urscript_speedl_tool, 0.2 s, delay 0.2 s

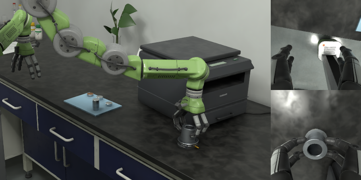R 223 759 1519, -6 100 -6, -66 1 75, 42, tips 19 -30 136, 18 28 131, -18 26 130, -18 -28 131. L -502 690 1983, 0 100 0, 78 0 -63, 126, tips 18 74 147, 18 -74 147, -18 -74 147, -18 74 147. Base. Camera 1630, 1 36 93, 100 -2 0

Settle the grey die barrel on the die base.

speedl(in_tool([0.003, -0.002, -0.003, 0.05, -0.10, 0.01]), a=5) # right
rq_move(200) # right
set_thumb([0.002, 0.005, -0.010]) # right
set_index([0.000, 0.000, 0.000]) # right
set_middle([0.000, 0.000, 0.000]) # right
set_ring([0.000, 0.000, 0.000]) # right
speedl(in_tool([0.000, 0.000, 0.000, 0.00, 0.00, 0.00]), a=5) # left
rq_move(0) # left
set_thumb([0.000, 0.000, 0.000]) # left
set_index([0.000, 0.000, 0.000]) # left
set_middle([0.000, 0.000, 0.000]) # left
set_ring([0.000, 0.000, 0.000]) # left
set_base([0.000, 0.000, 0.00])
